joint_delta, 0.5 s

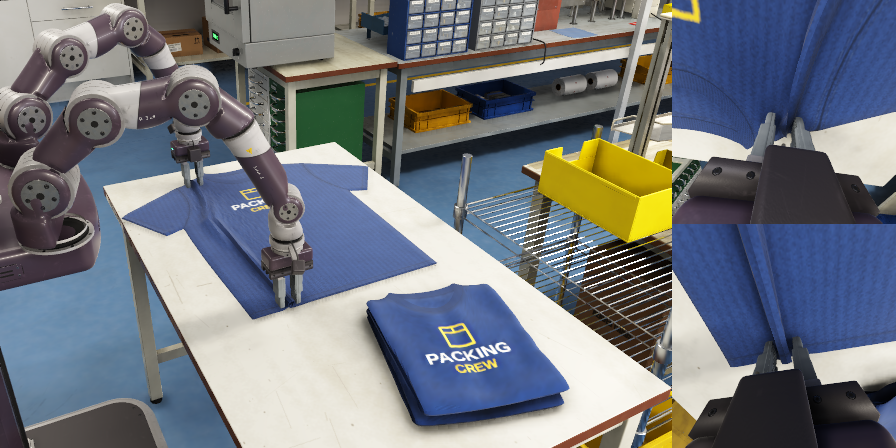R joints 16 41 29 82 0 28 -106, 467 -305 815, 0 0 -100, 100 0 0, 25. L joints 18 45 19 90 1 25 -107, 463 317 814, 1 0 -100, -100 -2 -1, 26. Torso joints 696. Base. Camera 4 -1338 1637, 42 76 -49, 88 -48 2

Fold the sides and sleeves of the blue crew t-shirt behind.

R502505500497509501489493 L501503502500501496499493 B500500500
